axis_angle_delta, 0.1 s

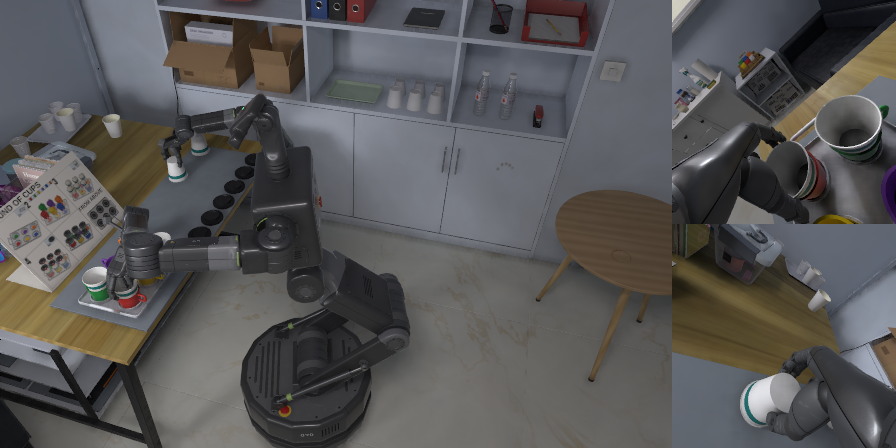R 503 -609 835, 0 0 -100, 76 -65 0, 48, tips 15 15 124, 24 78 125, 6 78 124, -10 40 63, -22 40 57. L 534 69 846, 1 3 -100, -43 -90 -3, 91, tips 15 6 125, 24 -100 126, 6 -99 125, -10 -41 66, -21 -39 59. Base. Camera -85 1235 2094, -3 -75 -66, -100 5 -1

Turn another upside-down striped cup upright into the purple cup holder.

right position: 0.0 0.0 0.0; rotation: 0.73 0.15 -0.66 0.1; gripper: 3.1; thumb: 0.1 1.8 -0.3; index: -0.1 -1.1 -0.1; middle: 0.0 -1.1 -0.1; ring: 0.0 0.0 -0.3; little: 0.1 0.0 -0.2
left position: 0.0 0.0 0.0; gripper: 9.3; thumb: 0.0 0.0 0.0; index: 0.0 -0.1 0.0; middle: 0.0 -0.2 0.0; ring: 0.0 0.0 0.0; little: 0.0 0.0 0.0
